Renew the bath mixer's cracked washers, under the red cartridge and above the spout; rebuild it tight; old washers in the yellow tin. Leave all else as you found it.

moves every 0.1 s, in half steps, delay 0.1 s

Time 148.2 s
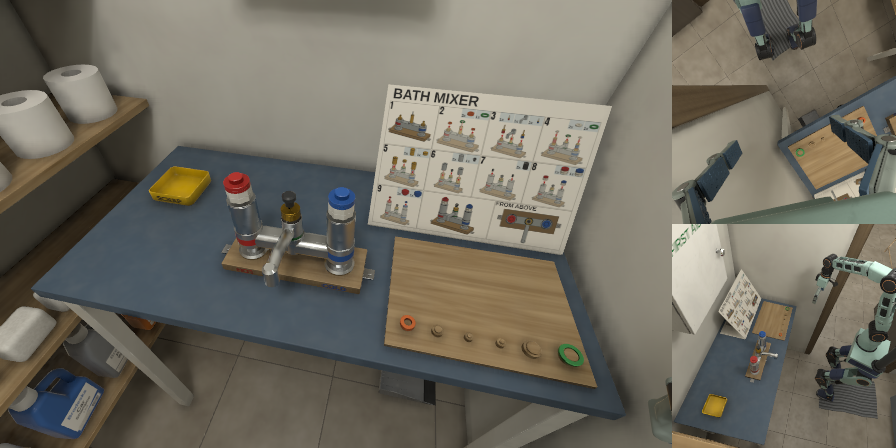C546 R577567257500600500411500546138e517473196

hold
B501501501
B503504502
B505508504
B508512506
B511516508
B513519509
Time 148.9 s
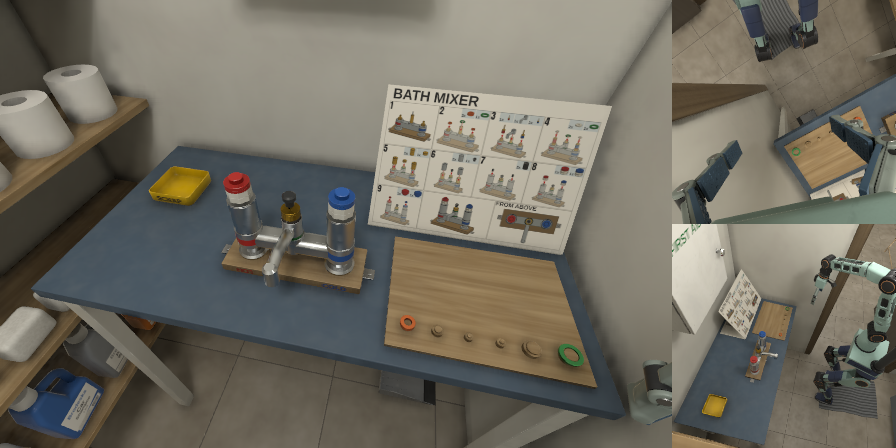C546 R573567262500600501410500544138e514473202

B515522511
B517525513
B520529514
B521531515
B522534516
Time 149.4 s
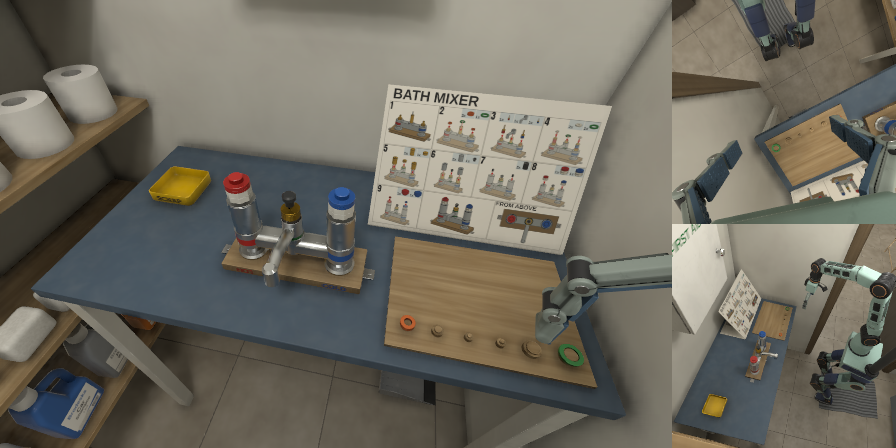C546 R561567280500600500408500540138e503473217

B523535518
B525537518
B526538519
B526539519
B526539519
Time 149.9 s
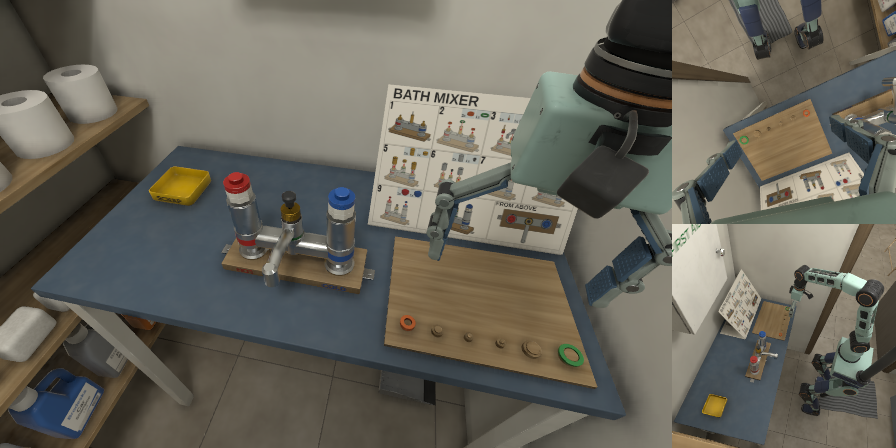C546 R541567304500600500406500534138e488473238

B526539519
B526539520
B525538519
B525537519
B523535517
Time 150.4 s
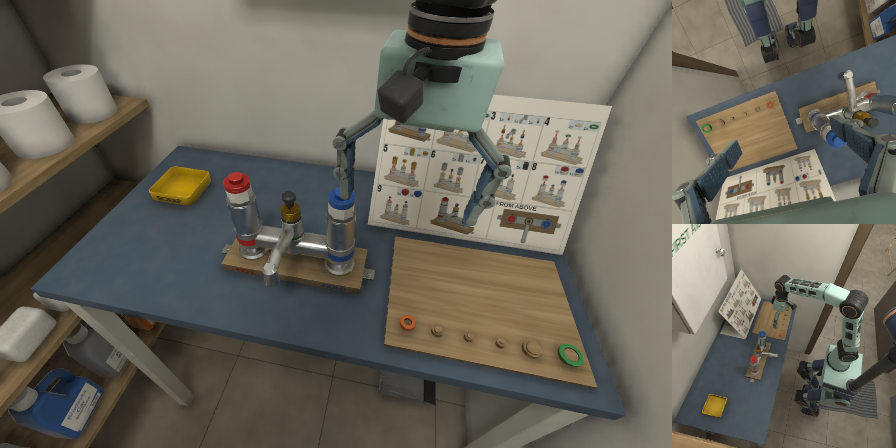C546 R518567328500600500404500527138e470473259

B522533516
B520531515
B519528514
B517525513
B515522511
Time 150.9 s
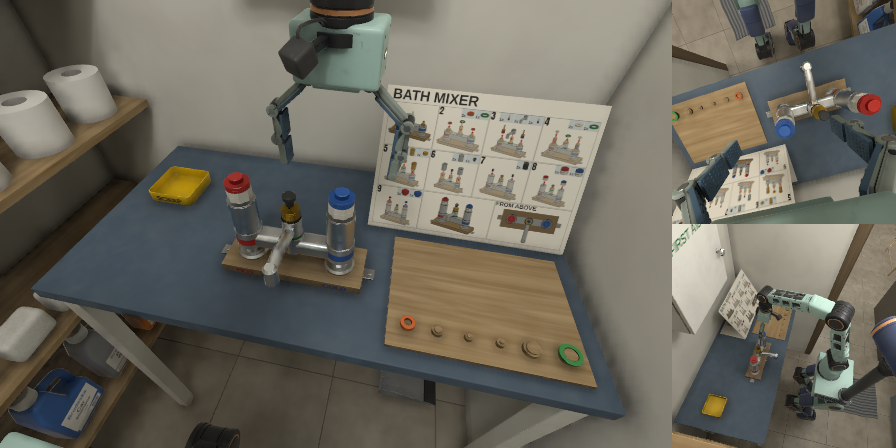C546 R499567347500600500402500521138e455473274

B512518509
B510514507
B508511505
B505507504
hold
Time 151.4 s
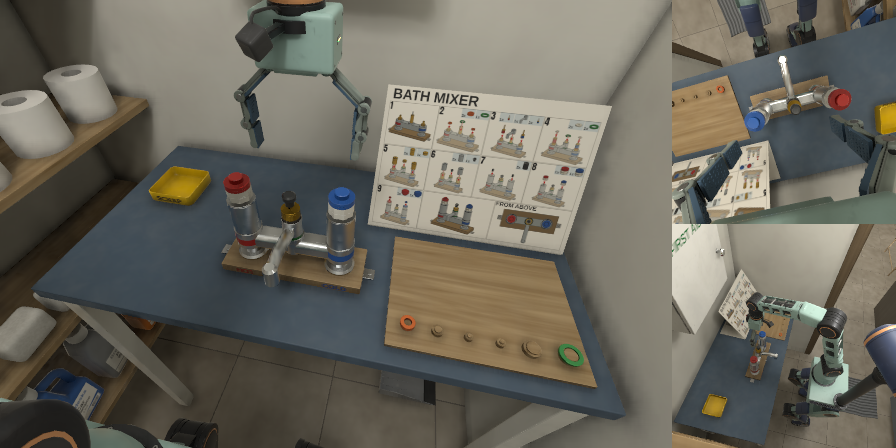C546 R489567356500600500402500519138e448473280

hold
hold
hold
hold
E495500
E475502
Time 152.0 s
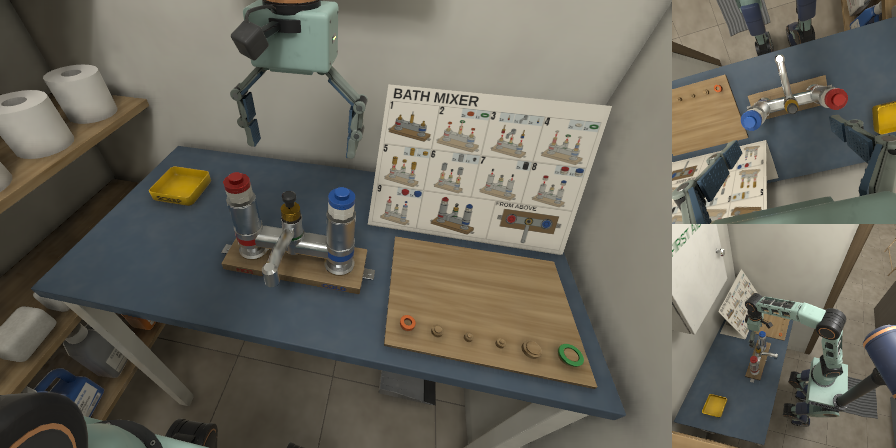C546 R488567356500600500402500518138e448473280

E444505
E410508
E383510
E368511
E369510
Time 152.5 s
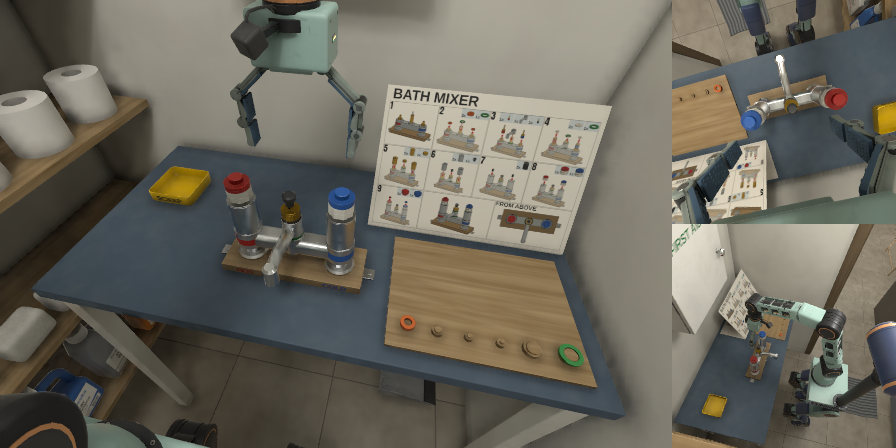C546 R488567356500600500402500518138e448473280

E385509
E414507
hold
hold
hold
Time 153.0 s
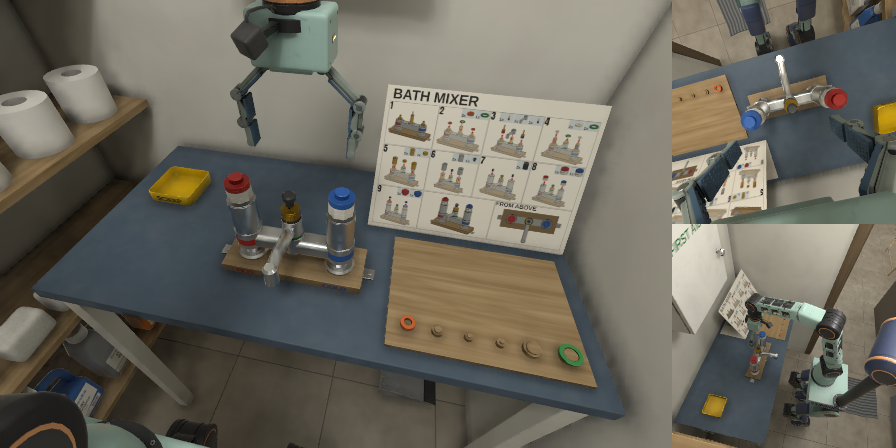C546 R488567356500600500402500518138e448473280

hold
hold
hold
hold
R484498501500522500460
R465496502500544500460
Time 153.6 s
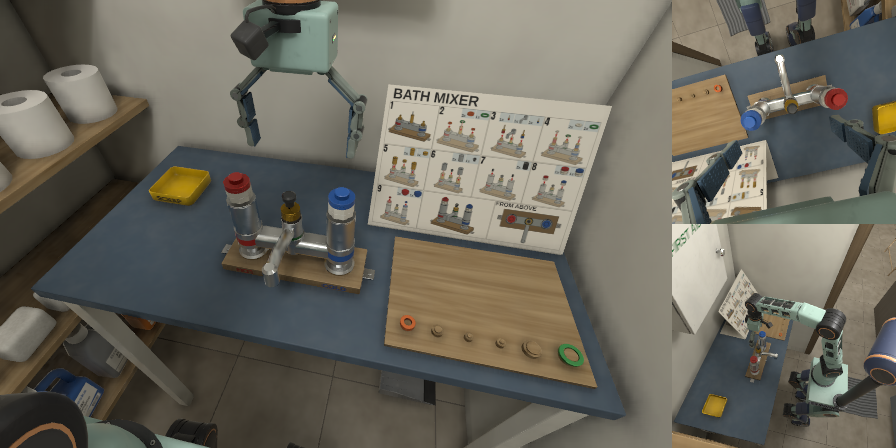C546 R487567356500600500403500524137e448473280

R452496502500564500460
R452498502500576500460
R451500503500586500460
R451500503500592500460
R451500503498594501472
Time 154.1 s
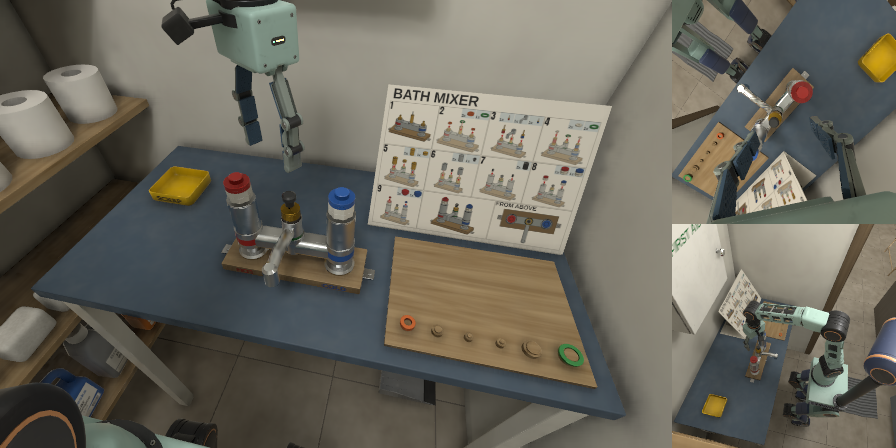C546 R474566356501600501444500583073e445472276

R451504503498592501500
R451510503500584500500
R452514502500574500500
R464522501501556502500
R480528502501536502500
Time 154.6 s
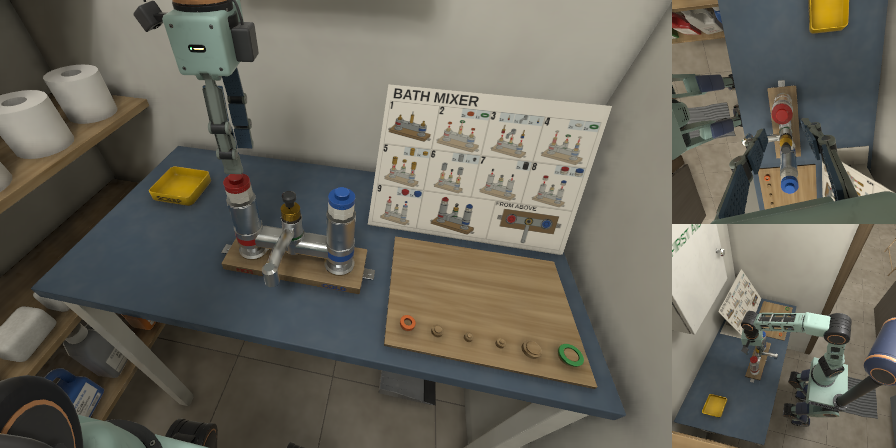C546 R462570357500600500512500599060e442472275

R493520500500518500500
R497506500
hold
hold
hold
R496510501
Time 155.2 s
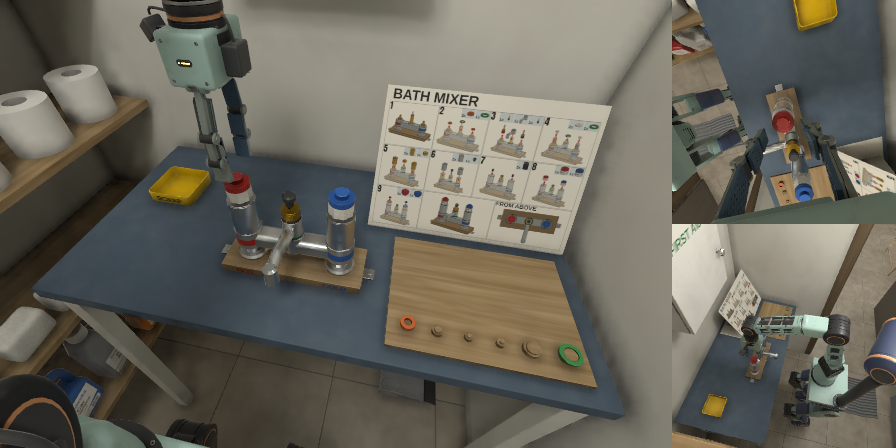C546 R461572357500600500520500598060e441472276

R493522500
R494534499
R497538500
R500536500
R500526500
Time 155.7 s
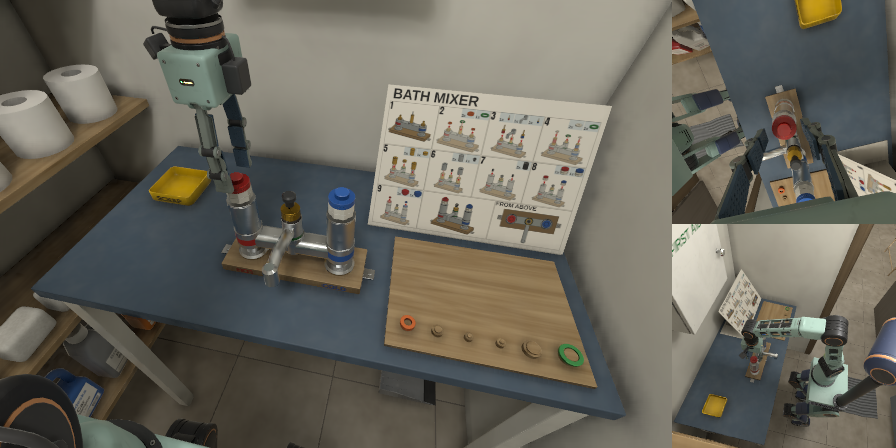C546 R460580357500600500520500598060e440473279

R500512500
R500504500
hold
hold
R500500500500500500460
R500500500500500500460
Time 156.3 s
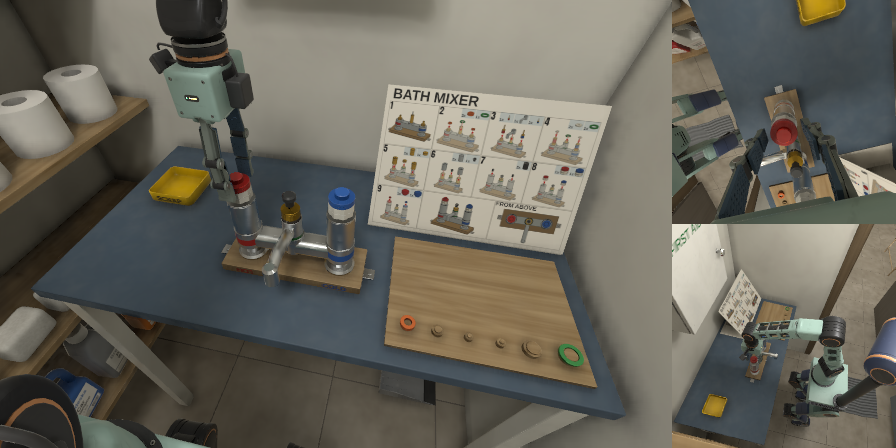C546 R460582357500600500520500598060e440474280

R500500500500500500460
R500498500500500500460
R500498500500500500460
R500500500500500500490
R500500500500500500490
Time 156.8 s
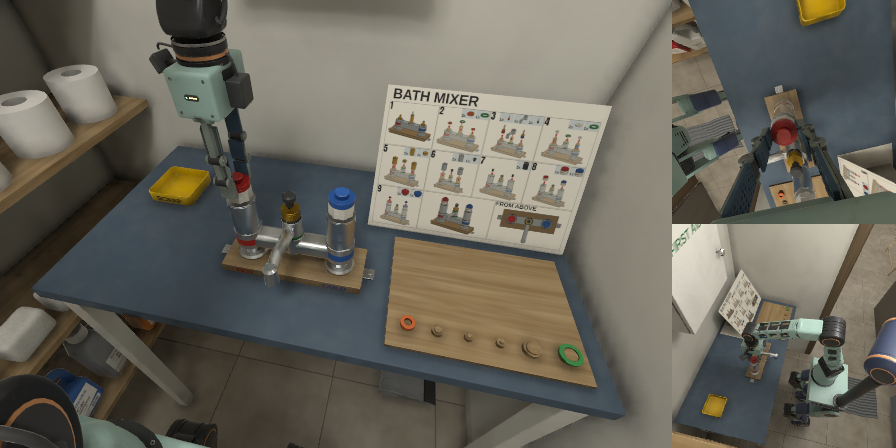C546 R460582357500600500520500598042e440474280

R500500500500500500490
hold
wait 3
R500476500
R499456498
R493450490
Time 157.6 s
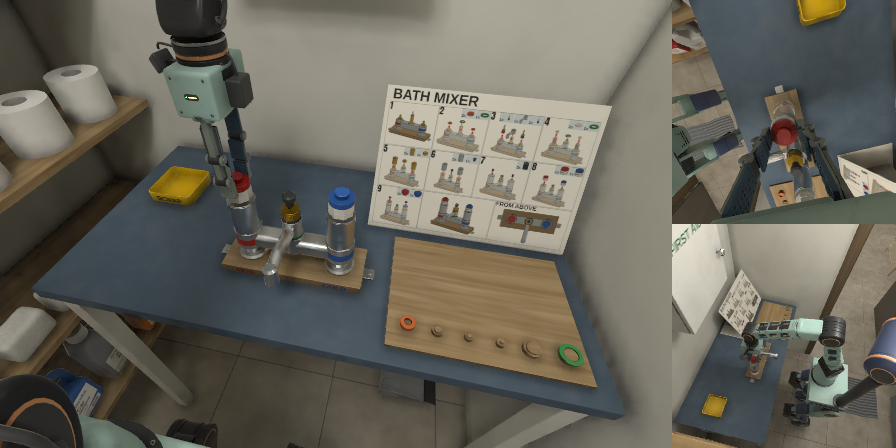C546 R460579357500600500520500598042e441473278

R485464481
R467494460498500501500
R452528438
R449558433
R450574439
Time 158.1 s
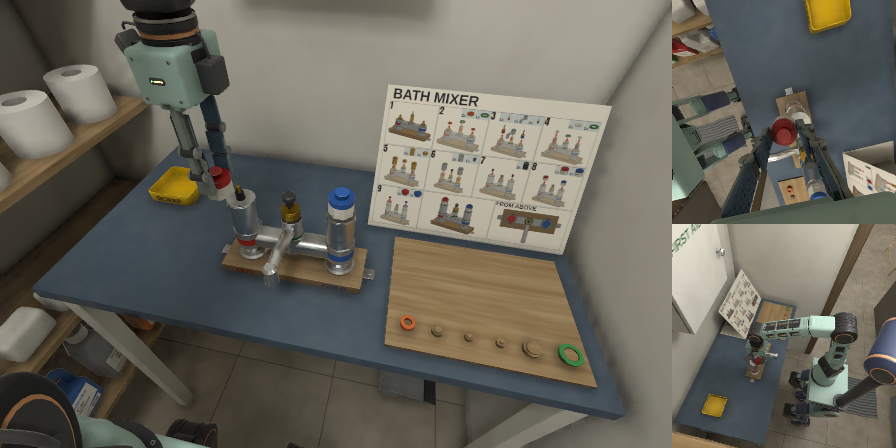C546 R451577347500600500520500598042e444470266

R456588448
R464596455
R472602466
R480604475e460514557
R487606485
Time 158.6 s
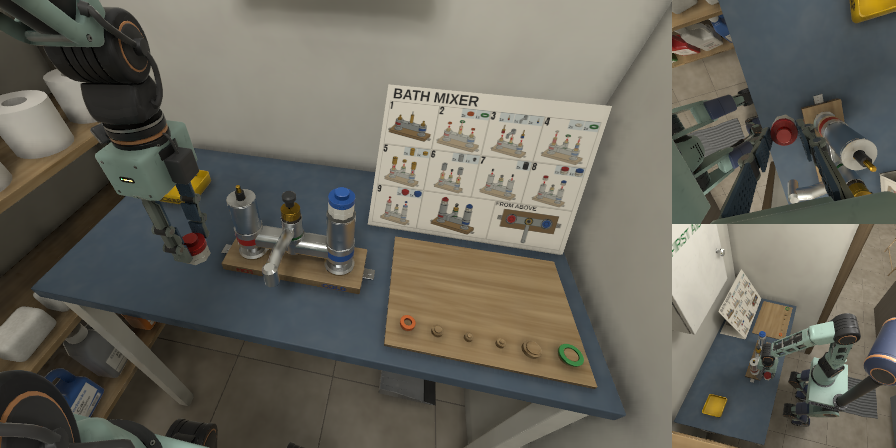C546 R442603335500600499520501598042e438472274

R494596492
R498570497
R499546498
R500520500
hold
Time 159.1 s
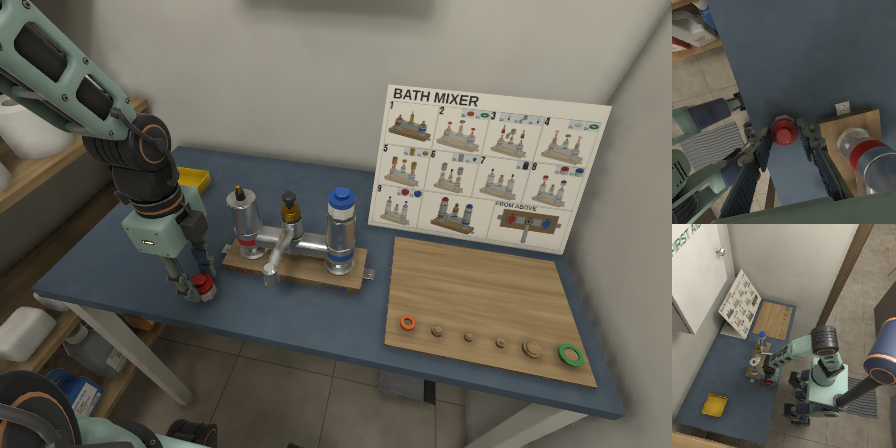C546 R440623333500600499520501598043e432477288

hold
R500500500500500500511
R500498500
hold
R500494500
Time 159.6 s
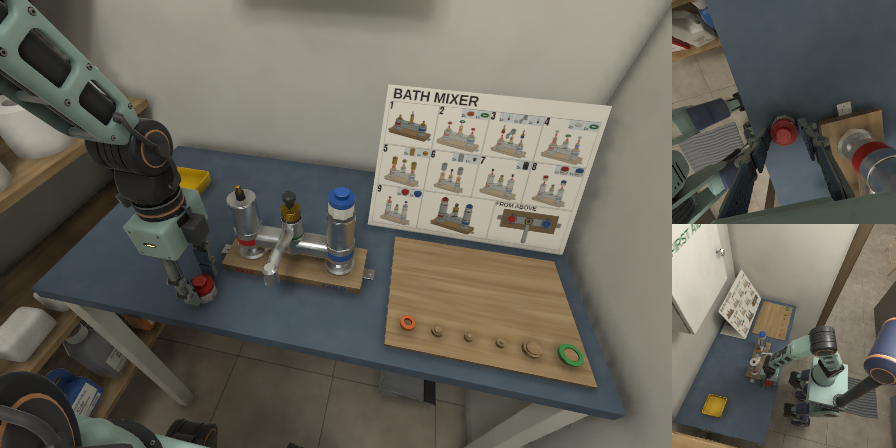C546 R440623333500600500520500598054e432477288

R500476500
R500454500
R501426502
R505406504
R509394509
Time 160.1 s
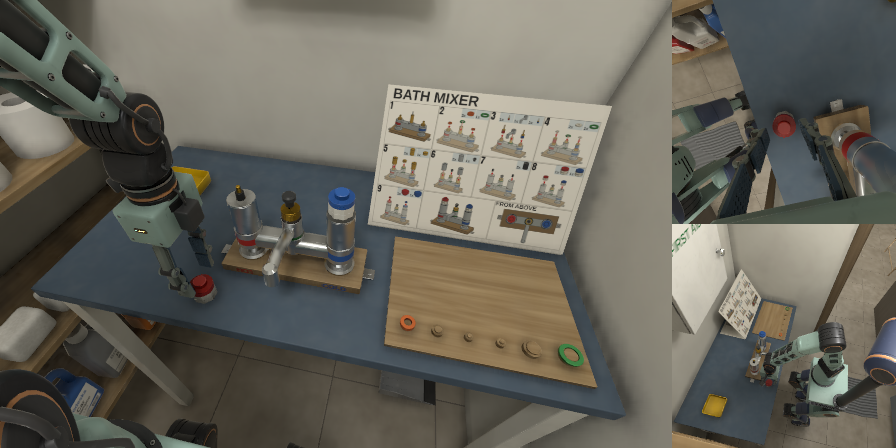C546 R440610333500600500520500598054e437472274

R514392517
R523398526
R531402537
R541416552
R553438565
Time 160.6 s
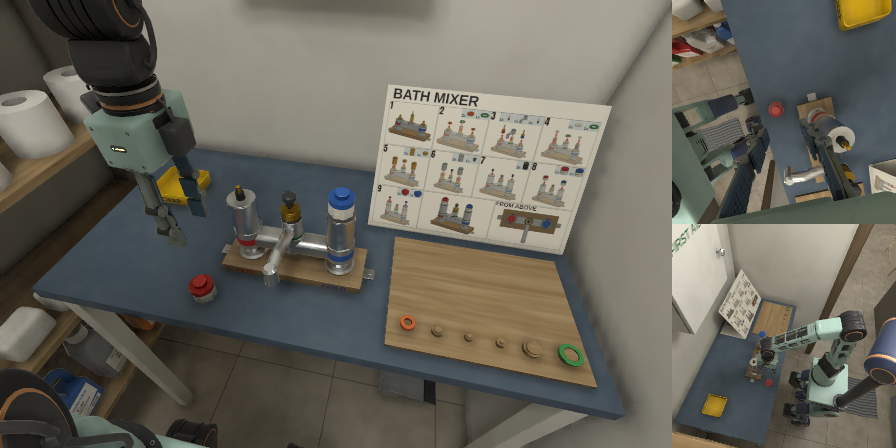C546 R446582340499600500520500598054e445470263

R560474575
R560506575
R542534553
R522550528
R507548510
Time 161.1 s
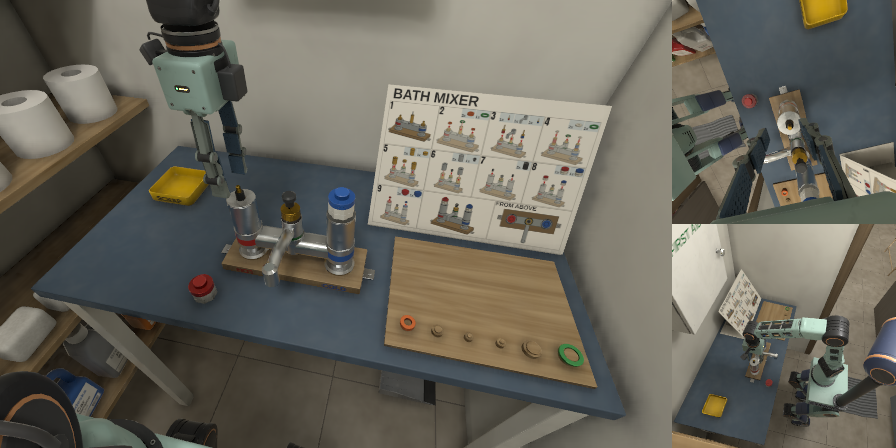C546 R459582356499600499520501598054e439474281

R502536503
R500518500
hold
hold
hold
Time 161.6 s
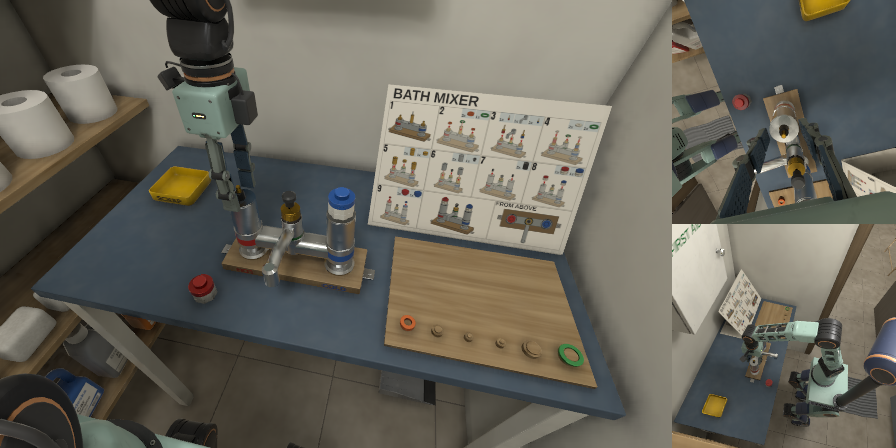C546 R460588357500600499520501598054e438475283

R500502500500500500460
R500502500500500500460
R500500500500500500460
R500500500500500500460
R500500500500500500470
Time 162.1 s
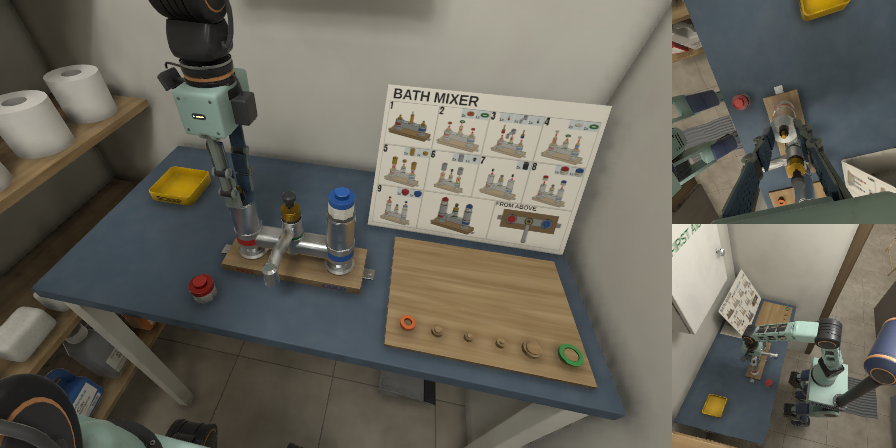C546 R460588357500600500520500598023e438475283

hold
hold
hold
R500496500
R500480500
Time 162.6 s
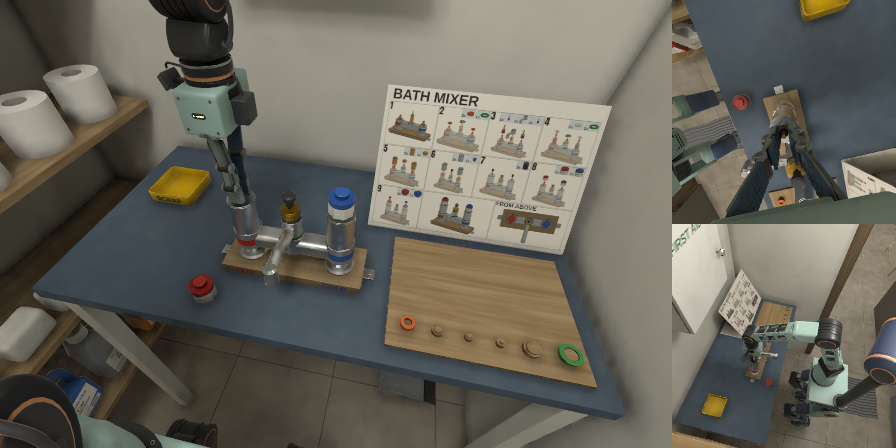C546 R460588357500600500520500598014e438475283

R500462500
R500452497
R500448493
R497468475
R495494455500500500500
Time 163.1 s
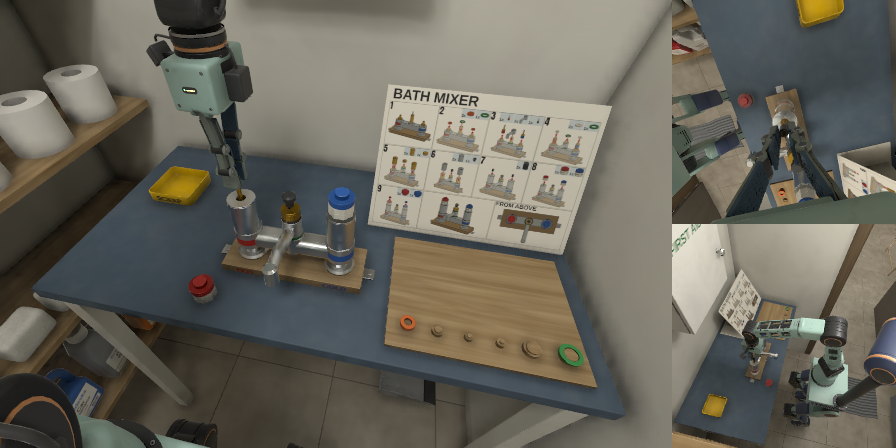C546 R460577356500600500520500598014e441472276

R493526437
R491550428
R491572431
R492582440
R493588451
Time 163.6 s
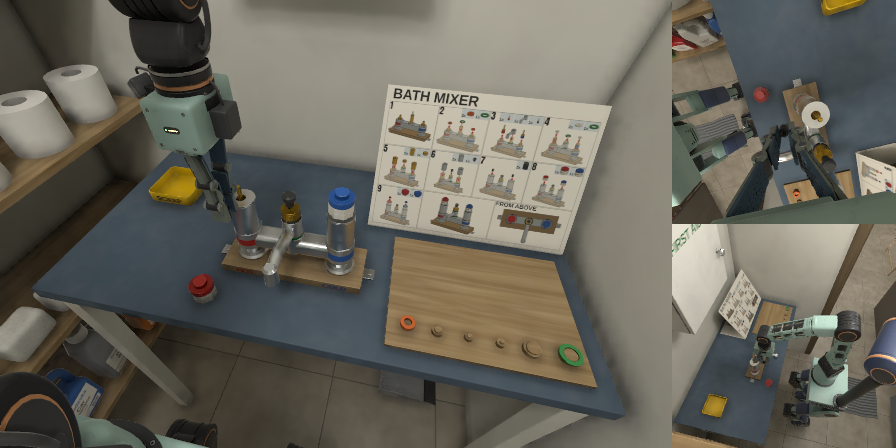C546 R458589339500600500520500598014e445470266

R494594460
R494598470
R496596481e467520572
R498594487
R500584493
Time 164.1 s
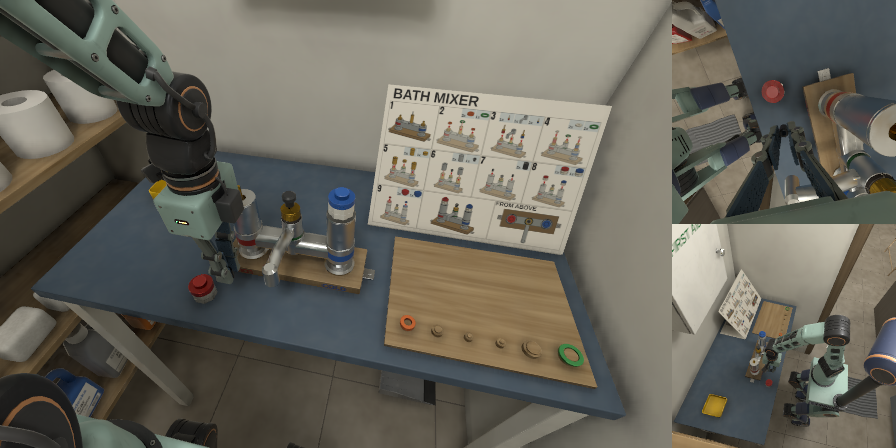C546 R456615330500600499520501598014e438475283

R500562497
R500536500
R500516500
hold
hold
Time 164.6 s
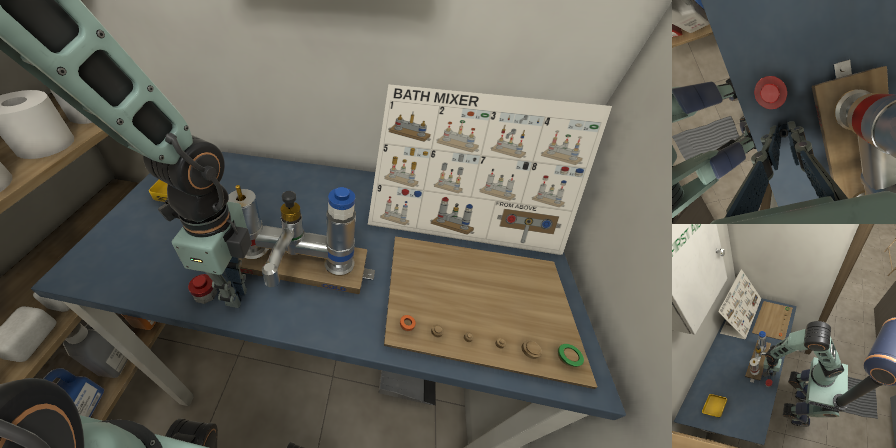C546 R457626329500600500520500598014e438479292

R498502501500500500540
R498500501500500500540
R498498501500500500540
R500494500500500500540
R500478500500500500529
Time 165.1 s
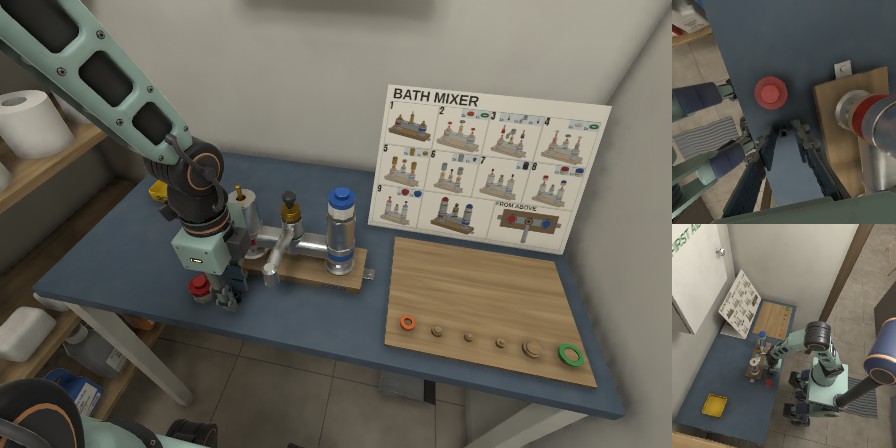C546 R456626329500600500520500598044e437479292

R500458500
R501430502
R502410503
R502398506
R504398509
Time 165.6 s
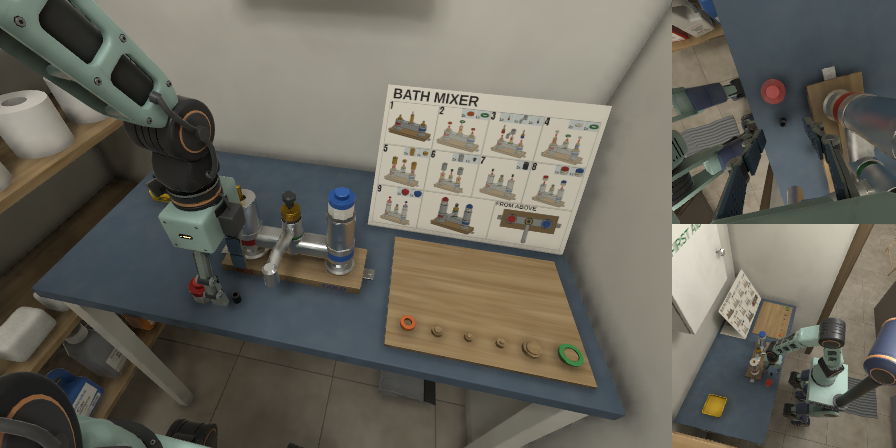C546 R456609330500600500520500598066e441471272

R504396517
R504398527
R506406540
R507418556
R508446570
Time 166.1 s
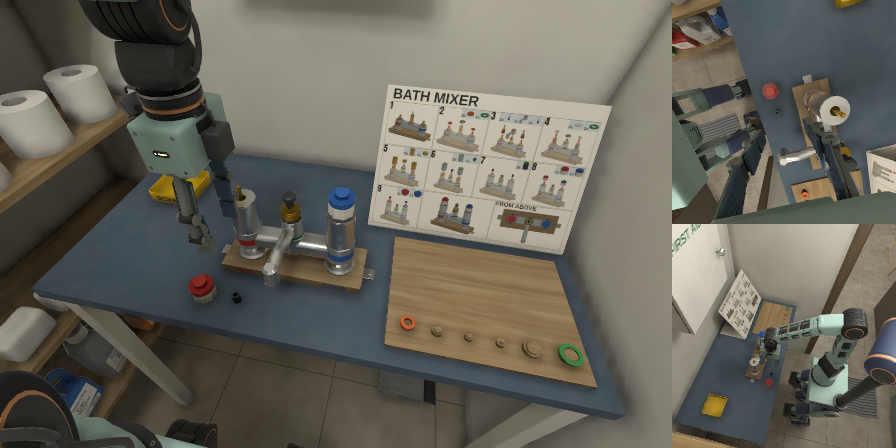C546 R458582337500600501520499598066e447470261

R507478580
R509518579
R508548568
R504564541
R501564516
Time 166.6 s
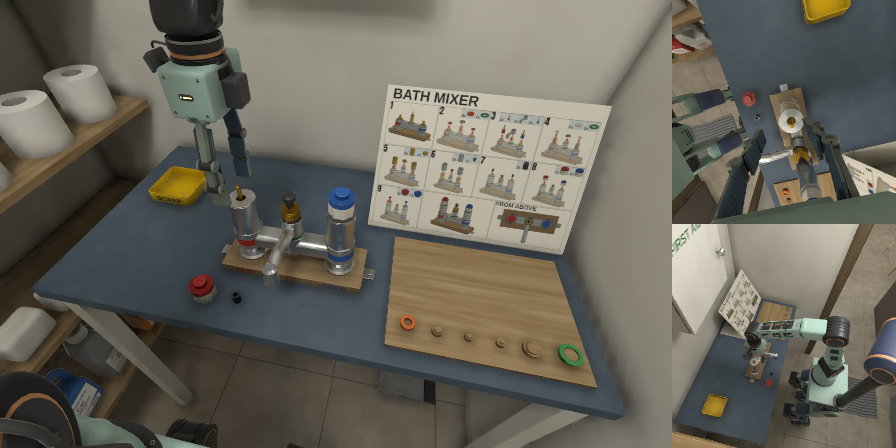C546 R460584356500600499520501598066e438475282

R501552502
R500536500
R500518500
hold
hold
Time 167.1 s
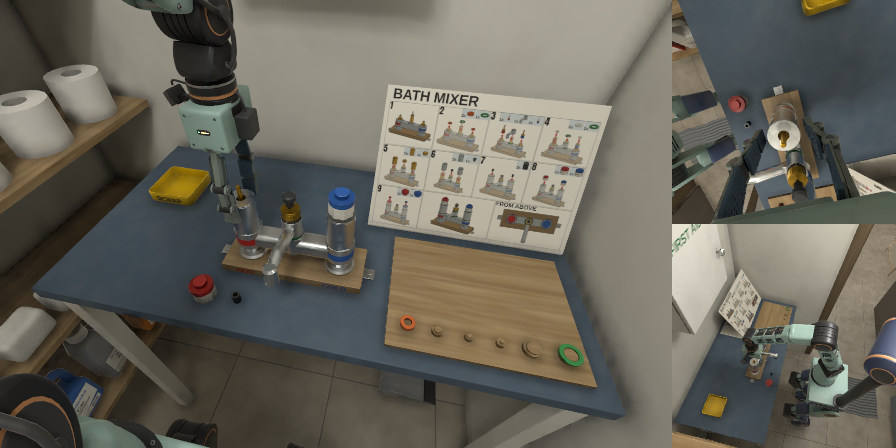C546 R460594357500600500520500598066e437476287

hold
R500500500500500500460
R499500498500500500460
R499500498500500500460
R500500500500500500460
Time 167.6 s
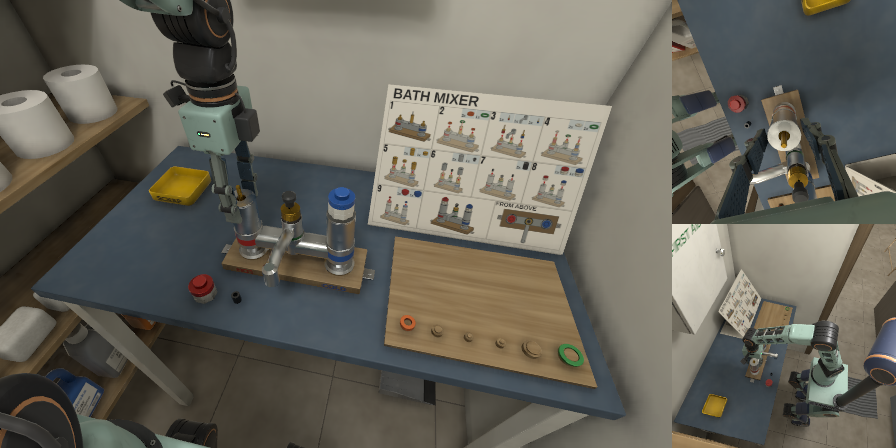C546 R460594357500600500520500598049e437476286

R500500500500500500460
R500500500500500500490
R500488500500500500490
R500468500500500500490
R500448500
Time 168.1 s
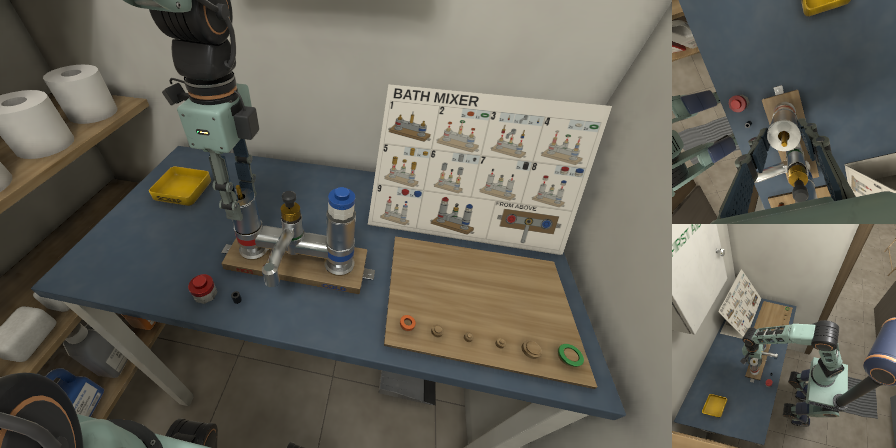C546 R460591357500600500520500598049e437475285

R500434500
R500426500
R502426499
R499430498
R496436498
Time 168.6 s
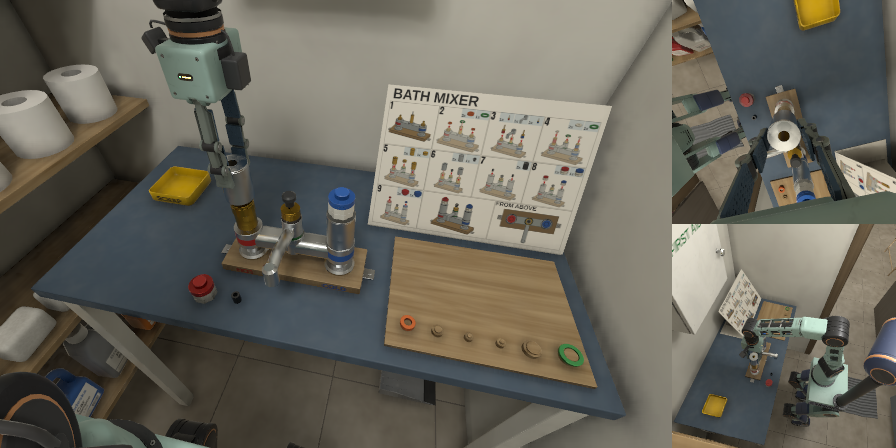C546 R460572357500600500520500598049e440472276

R481456491
R458490478
R438522467
R428546463
R426564461
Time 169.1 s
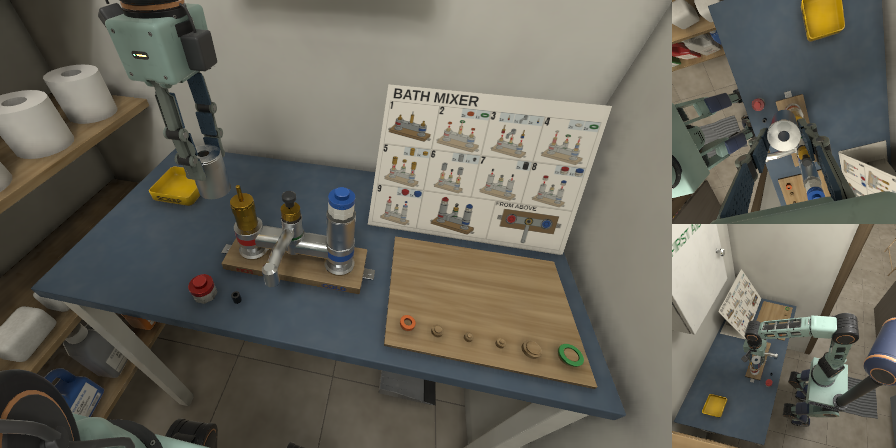C546 R450570351500600500520500598049e442471269

R428572463
R434578465
R437584466
R443586471
R450592474e455512534
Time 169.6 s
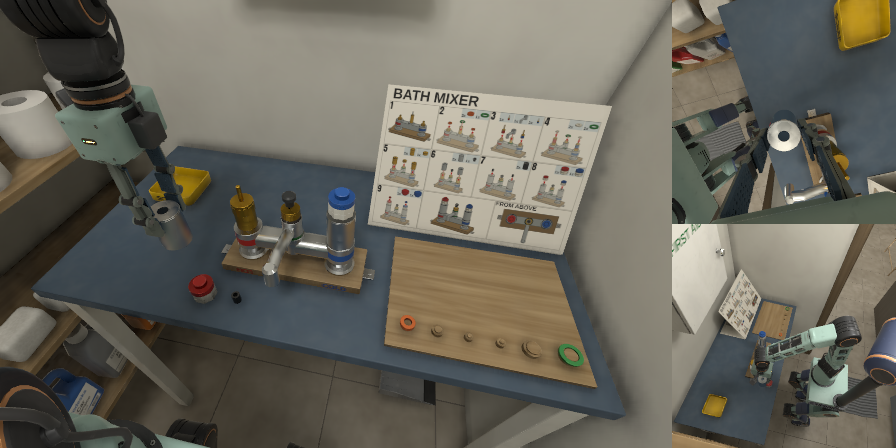C546 R430594341500600500520500598049e437471271

R462592480
R474592487
R485578493
R496554498
R500530500
